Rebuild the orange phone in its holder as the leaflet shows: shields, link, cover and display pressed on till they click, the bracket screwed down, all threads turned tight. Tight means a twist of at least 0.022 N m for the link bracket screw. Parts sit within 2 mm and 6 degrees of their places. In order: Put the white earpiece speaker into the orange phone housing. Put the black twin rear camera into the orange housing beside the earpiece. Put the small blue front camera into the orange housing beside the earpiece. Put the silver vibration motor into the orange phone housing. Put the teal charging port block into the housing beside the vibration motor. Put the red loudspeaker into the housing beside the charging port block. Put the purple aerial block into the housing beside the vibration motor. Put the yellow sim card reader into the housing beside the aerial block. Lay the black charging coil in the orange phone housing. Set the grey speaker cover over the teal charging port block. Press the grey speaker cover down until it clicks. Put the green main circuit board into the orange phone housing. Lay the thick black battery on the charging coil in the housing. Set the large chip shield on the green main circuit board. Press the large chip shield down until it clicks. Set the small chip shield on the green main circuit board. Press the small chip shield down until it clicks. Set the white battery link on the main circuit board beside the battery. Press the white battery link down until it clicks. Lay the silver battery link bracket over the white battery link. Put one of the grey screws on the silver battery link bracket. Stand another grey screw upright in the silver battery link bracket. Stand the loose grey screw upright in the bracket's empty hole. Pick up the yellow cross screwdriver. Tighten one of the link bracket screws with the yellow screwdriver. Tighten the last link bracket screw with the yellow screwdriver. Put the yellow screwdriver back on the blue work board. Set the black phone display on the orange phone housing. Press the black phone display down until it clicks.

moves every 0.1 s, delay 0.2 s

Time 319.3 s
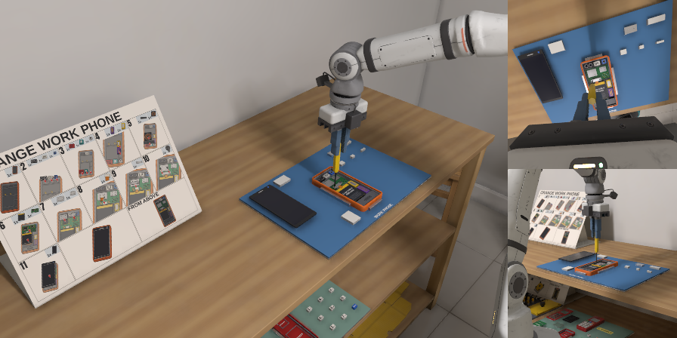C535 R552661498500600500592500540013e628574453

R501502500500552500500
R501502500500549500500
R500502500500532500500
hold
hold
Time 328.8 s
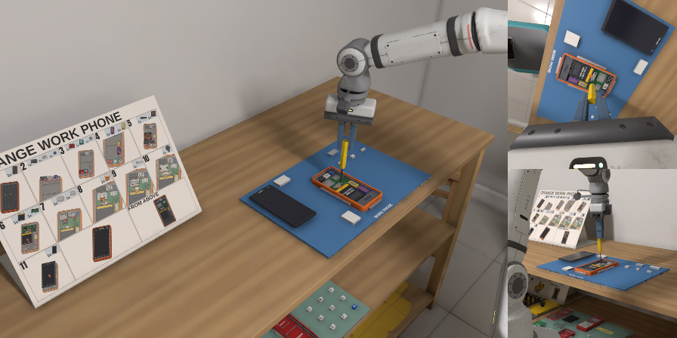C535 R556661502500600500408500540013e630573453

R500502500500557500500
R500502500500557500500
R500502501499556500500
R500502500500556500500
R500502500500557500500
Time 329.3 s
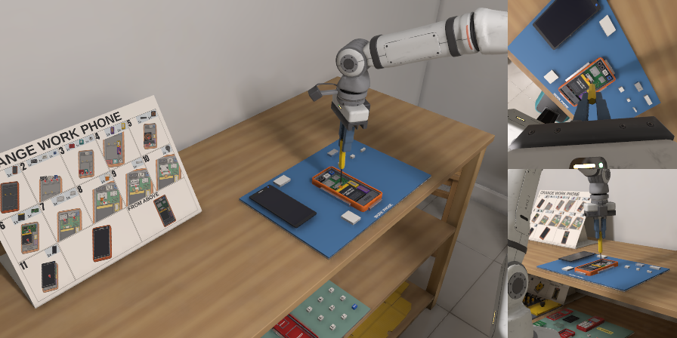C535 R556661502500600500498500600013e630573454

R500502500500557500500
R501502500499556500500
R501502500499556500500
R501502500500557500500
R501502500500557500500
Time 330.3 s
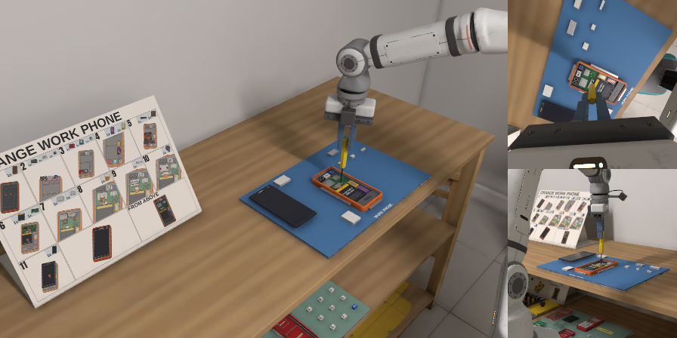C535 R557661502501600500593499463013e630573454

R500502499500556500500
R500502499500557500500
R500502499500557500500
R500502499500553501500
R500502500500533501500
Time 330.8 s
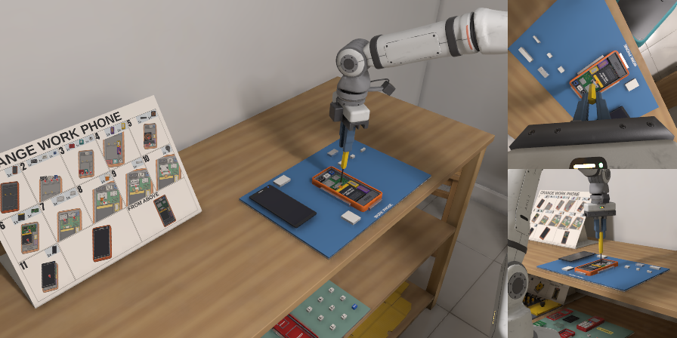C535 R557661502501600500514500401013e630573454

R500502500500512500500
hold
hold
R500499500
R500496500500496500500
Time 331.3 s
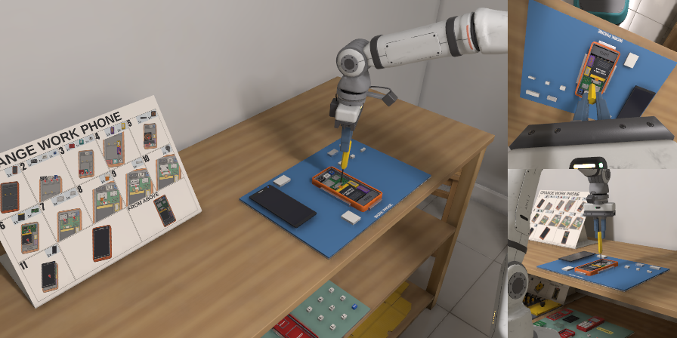C535 R557661502501600500465500406013e630573454

R500495500500477500500
R501497500499457500500
R500499501499446500500
R500500501500444500500
R500500500500444500500
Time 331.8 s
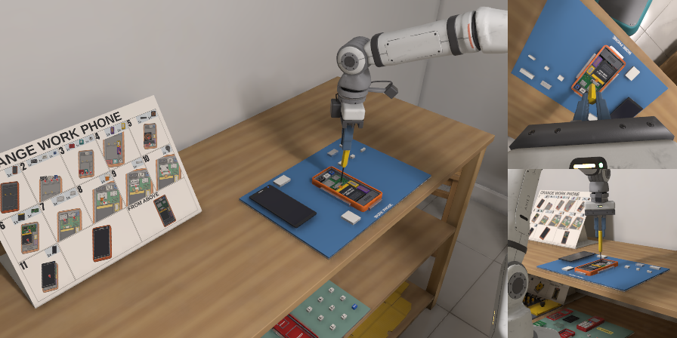C535 R557660502501600499507499400013e630573453

R500500500500444500500
R500500501499444500500
R500499500499444500500
R499499500500444500500
R499500500500444500500
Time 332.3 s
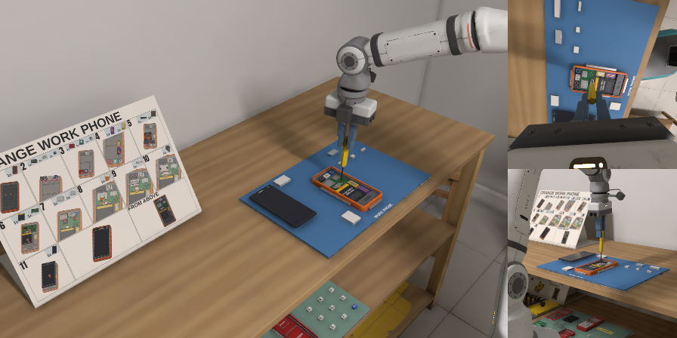C535 R557660502501600499590499456013e630573454

R500500500500444500500
R500500500500444500500
R500499500500444500500
R499500500500444500500
R499500499500444500500
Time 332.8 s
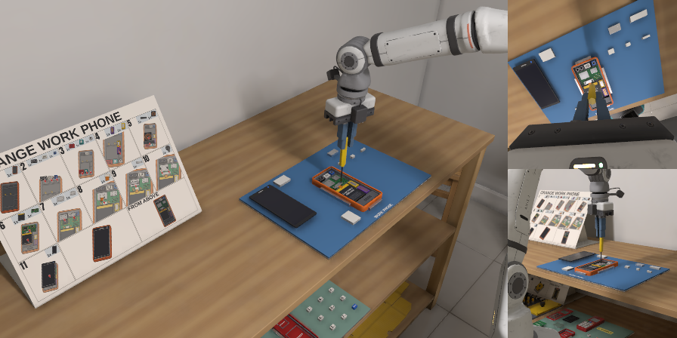C535 R556660502500600500584500555013e630573454

R500500499500444500500
R500500499500444499500
R500500500500445499500
R500500500500444500500
R501499499500444500500
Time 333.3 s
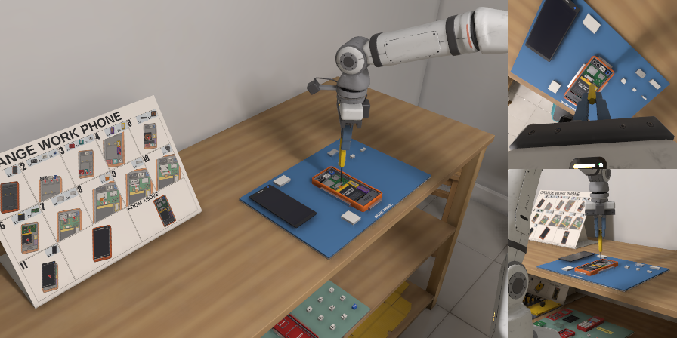C535 R556660502501600500485500599013e630573454

R501499499500444500500
R500500499499444500500
R501500500499444500500
R501500500500444500500
R501499500500444500500
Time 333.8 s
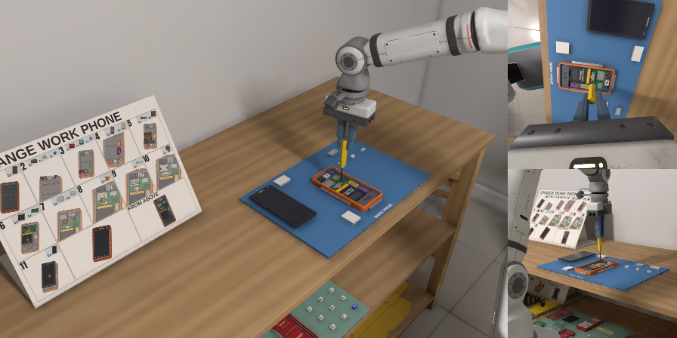C535 R556660502501600499407501537013e630573453

R500500500500444500500
R500500501500444500500
R501500500500448500500
R501502500499467500500
R501505500
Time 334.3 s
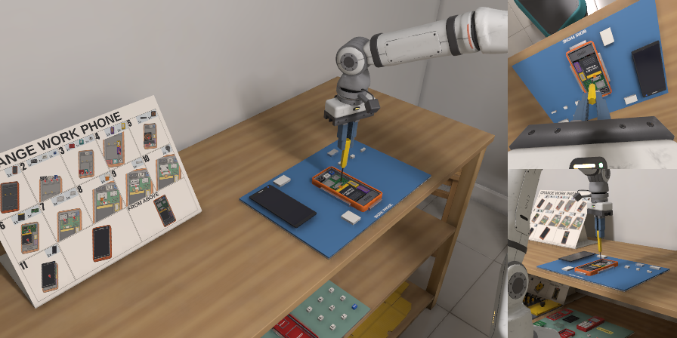C535 R556660502501600500415501448013e630573453

R500505500500498500500
R500503499500504500500
R500503500500523500500
R500503500500544500500
R499503500500555500500
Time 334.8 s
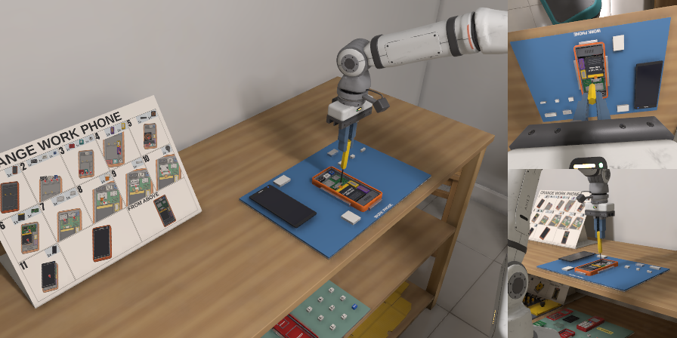C535 R557661502500600500418500443013e630573453

R499503500500557500500
R499503500500557500500
R500503500500557500500
R500503500500557500500
R500503500500557500500
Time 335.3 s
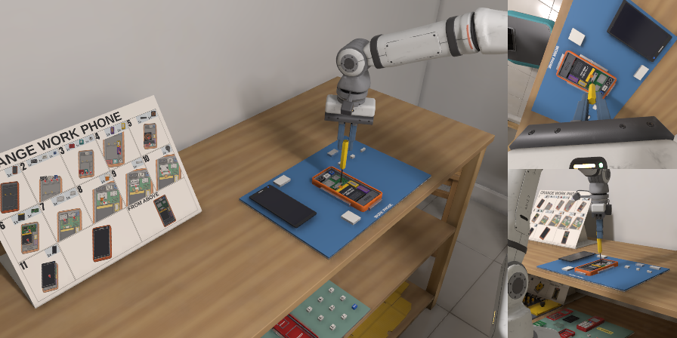C535 R556661502500600500408500540013e630573454

R499503500500557500500
R499503500500557499500
R500503501500557500500
R500503501500557500500
R501503501500557500500
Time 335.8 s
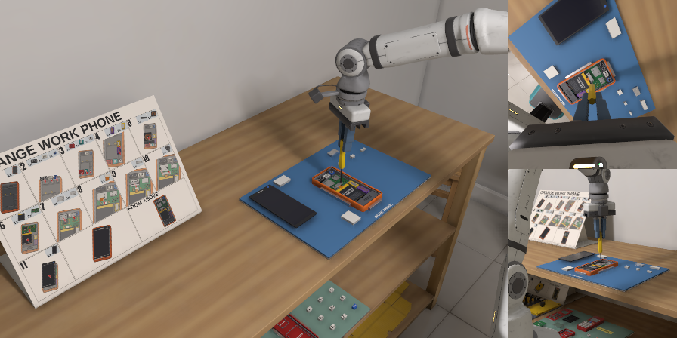C535 R556661502501600500487500599013e630573454

R500503500500558500500
R501503500500558500500
R501503500500557500500
R501503500499557500500
R501503500499557500500
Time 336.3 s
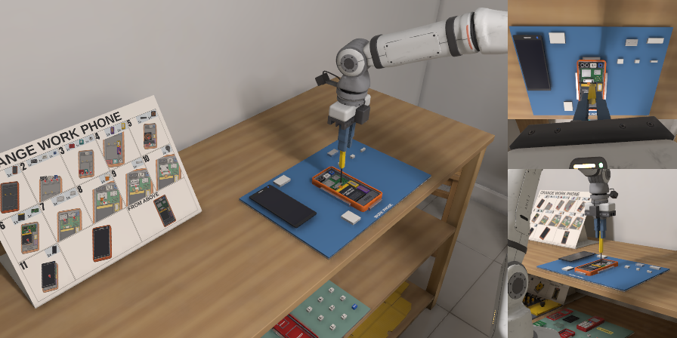C535 R556661502500600500579500561013e630573454

R500503500500557500500
R500503499500557499500
R500503499500557500500
R501503500500557500500
R501503499500557500500
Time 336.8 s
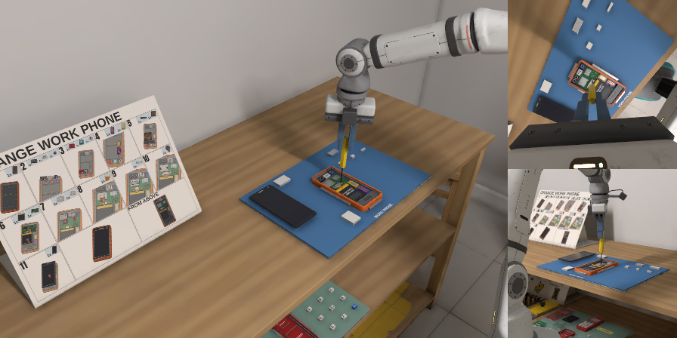C535 R556661502501600500596499472013e630573454

R501503499499557500500
R500503499500557500500
R500503499500554500500
R500503499500534500500
R500503500499513500500
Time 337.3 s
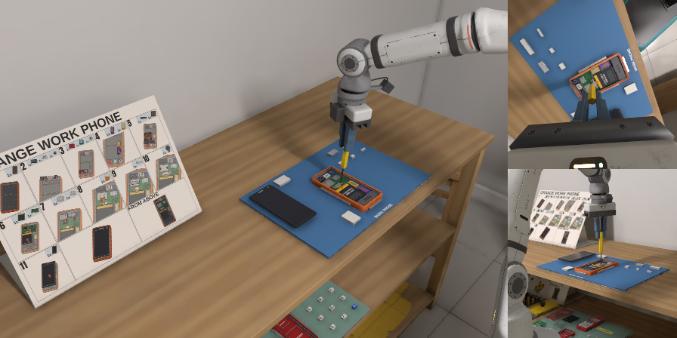C535 R557661502501600500517500401013e630573454

R500503500
R500503500500501500500
hold
hold
R500503499500524500500
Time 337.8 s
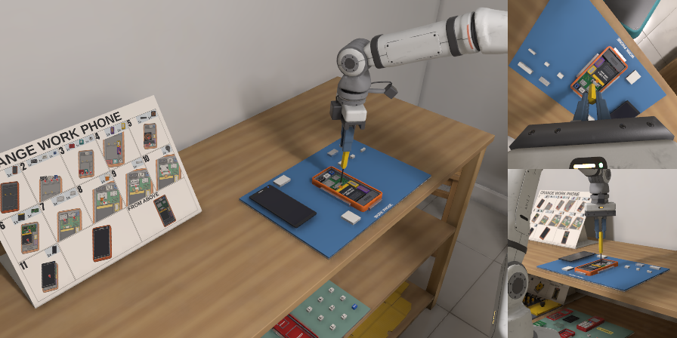C535 R557661502500600500506500400013e630573454

R500503499500543500500
R500503499500533500500
hold
hold
hold
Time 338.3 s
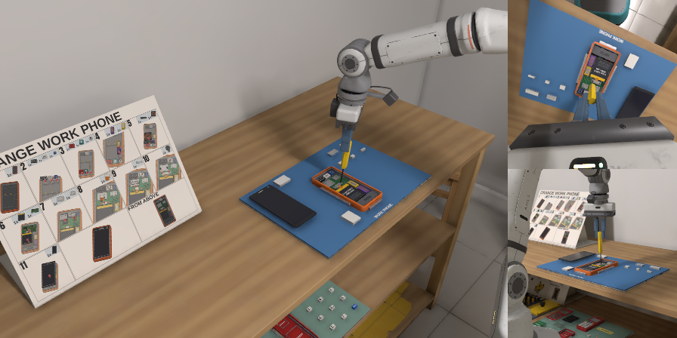C535 R557661502500600500465500406013e630573453

R500499500
R500496500499497500500
R500496500499478500500
R500498500500457500500
R500499501500446500500
R500499501500444500500
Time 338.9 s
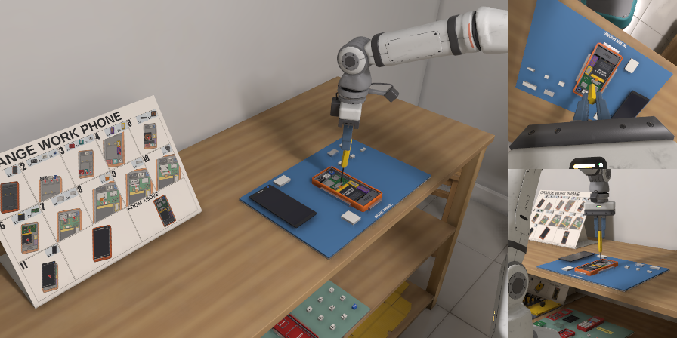C535 R557660502500600499487499401013e630573453

R500500501500444500500
R500500500500444500500
R500500500500444500500
R500499500500444500500
R499500500500444500500
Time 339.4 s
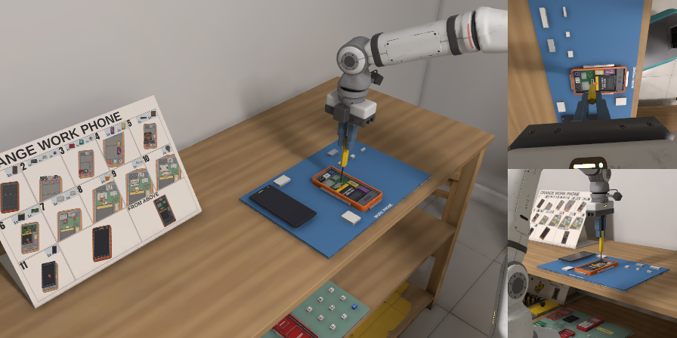C535 R557660502500600500578500438013e630573454

R499500500500444500500
R499500500500444499500
R500499500500444499500
R500500500499444500500
R500500500499444500500
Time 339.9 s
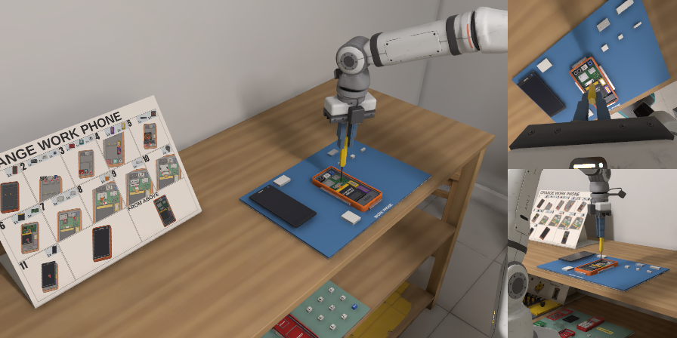C535 R556660502501600500589499546013e630573454

R500500499500444500500
R499500499500444500500
R500499499500444500500
R500500500500444500500
R501500499500444500500
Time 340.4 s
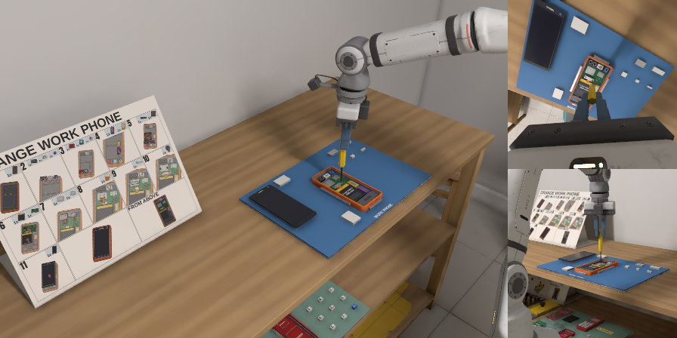C535 R556660502501600500506500600013e630573454

R501500499500444500500
R500500500500444500500
R500499500500444500500
R501499500500444500500
R501500499500444500500
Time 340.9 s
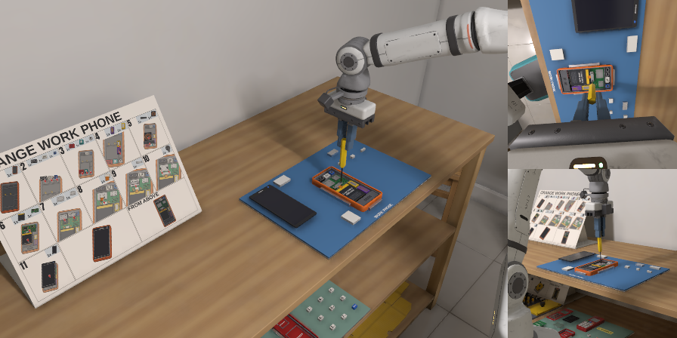C535 R556660502501600500417501556013e630573453

R501500500500444500500
R500500500499444500500
R501499500499444500500
R501500500500448500500
R501503500500467500500
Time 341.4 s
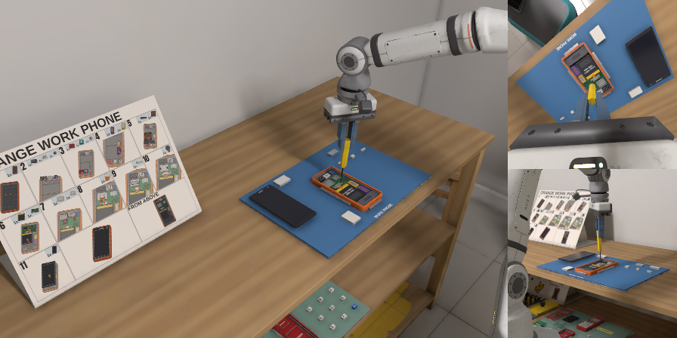C535 R557660502501600499410500456013e630573453

R500506500
R500505500
R500504500500504500500
R500504500500523500500
R499504500500544500500
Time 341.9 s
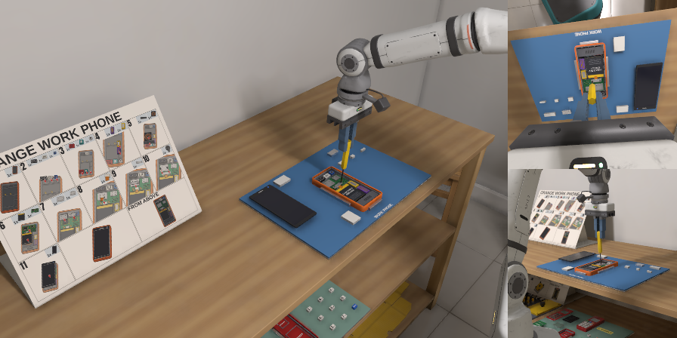C535 R557661502501600500426500433013e630573454

R499504500500555500500
R499504500500557500500
R499504500500557500500
R500504500500557500500
R500504500500557500500
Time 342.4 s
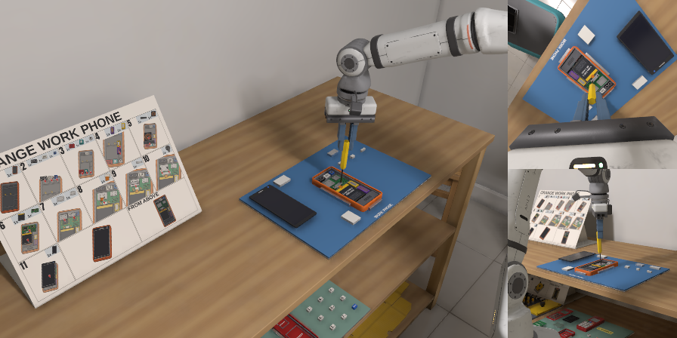C535 R556661502500600499402500520013e630573454

R500504501500557499500
R499504501500557499500
R500504501500557499500
R500504501500557499500
R501504501500557499500
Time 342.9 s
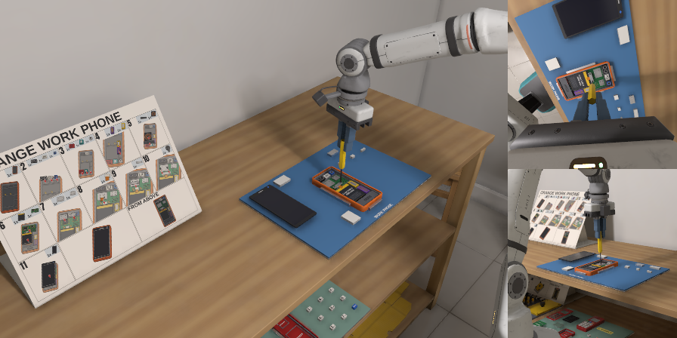C535 R556661502500600500467500594013e630573454

R501504500500558499500
R501504500500558500500
R501504500500557499500
R501504500499557499500
R501504500499557500500
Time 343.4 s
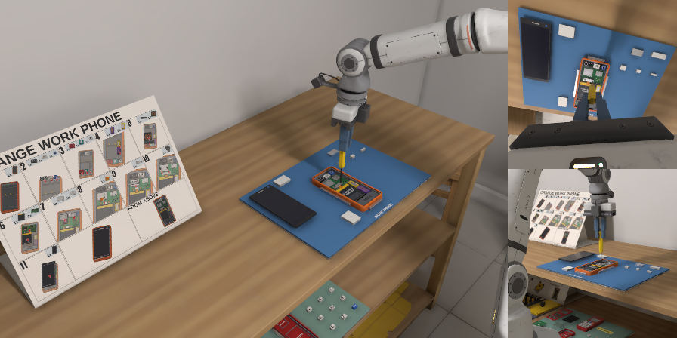C535 R556661502500600501565500576013e630573454

R501504500499557500500
R501504500499557500500
R501504499499557500500
R501504499500557500500
R500504499499557500500
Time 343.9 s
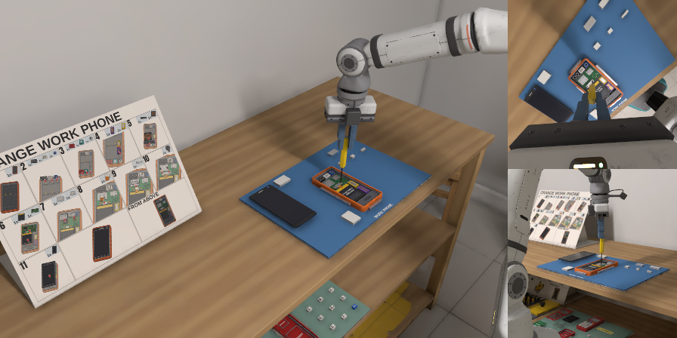C535 R557661503500600500600500493013e630573454

R500504499499557500500
R500504499499557500500
R500504499500557500500
R500504499500554500500
R500504499500535500500
